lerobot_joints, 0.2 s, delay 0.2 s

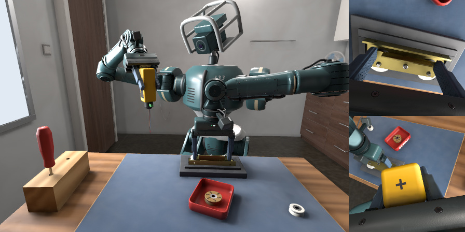R joints 109 51 -74 115 105 -69 15, 435 -81 1073, 39 59 -71, 83 -56 -1, 42. L joints 106 38 -102 112 -79 84 -84, 407 127 859, 0 1 -100, 40 -92 -1, 96. Torso joints 253. Base. Camera 966 289 1147, -85 -45 -27, -46 89 -1
{"right_j1.pos": 108.8, "right_j2.pos": 50.7, "right_j3.pos": -73.7, "right_j4.pos": 115.0, "right_j5.pos": 104.6, "right_j6.pos": -68.5, "right_j7.pos": 15.3, "right_grip.pos": 38, "left_j1.pos": 106.1, "left_j2.pos": 37.9, "left_j3.pos": -101.7, "left_j4.pos": 112.1, "left_j5.pos": -78.9, "left_j6.pos": 84.1, "left_j7.pos": -84.3, "left_grip.pos": 87, "t1.pos": 253.5, "forward.pos": 0.0, "left.pos": 0.0, "turn_left.pos": 0.0}

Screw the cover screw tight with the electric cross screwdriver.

{"right_j1.pos": 108.9, "right_j2.pos": 50.7, "right_j3.pos": -73.7, "right_j4.pos": 115.0, "right_j5.pos": 104.7, "right_j6.pos": -68.6, "right_j7.pos": 15.3, "right_grip.pos": 26, "left_j1.pos": 109.4, "left_j2.pos": 38.1, "left_j3.pos": -98.2, "left_j4.pos": 110.9, "left_j5.pos": -75.2, "left_j6.pos": 87.9, "left_j7.pos": -87.0, "left_grip.pos": 69, "t1.pos": 253.6, "forward.pos": -0.1, "left.pos": 0.1, "turn_left.pos": 0.0}
